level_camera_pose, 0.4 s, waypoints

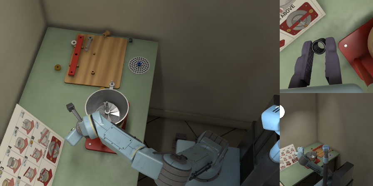R -196 1300 673, -47 82 33, 57 0 82, 19. Base. Camera 1473, 4 84 55, 100 -4 0
R451825418453582533557500582019 B500500500

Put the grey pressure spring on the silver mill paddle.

R460808427450582529550500587000
